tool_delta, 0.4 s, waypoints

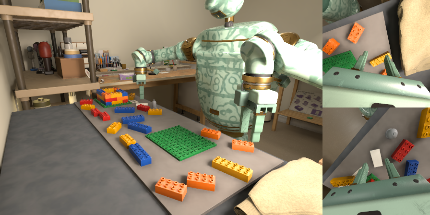R -105 260 1032, 1 100 0, 7 -1 -100, 48. L 233 218 470, 0 100 -1, 7 -1 -100, 48. Base. Camera 323, 0 30 95, 100 0 0

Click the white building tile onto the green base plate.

R499501538 L500500500 B500500500
